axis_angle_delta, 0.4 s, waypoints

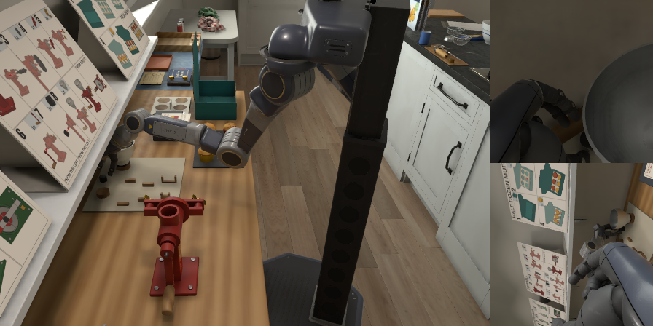R 220 -217 385, 7 87 48, 90 15 -41, 29, tips 15 16 124, 15 77 125, 7 43 74, -10 40 66, -21 39 60. L 662 191 49, 13 5 -99, -94 -33 -14, 36, tips 15 -21 125, 24 -72 125, 6 -72 125, -10 -40 66, -21 -39 60. Base. Camera -93 1082 781, 25 -81 -54, -95 -31 2

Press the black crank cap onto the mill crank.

right position: 0.0 0.0 0.0; rotation: -0.82 -0.53 0.19 0.1; gripper: 2.9; thumb: 0.0 -0.1 0.0; index: 0.0 0.0 0.0; middle: 0.0 0.0 -0.1; ring: 0.0 0.0 -0.1; little: 0.0 0.0 0.0
left position: 0.3 -0.3 -2.4; rotation: -0.31 0.93 0.22 6.6; thumb: 0.0 0.1 0.0; index: 0.0 -0.1 0.0; ring: 0.0 0.0 -0.1; little: 0.0 0.0 -0.1
base: 0.0 0.0 0.0
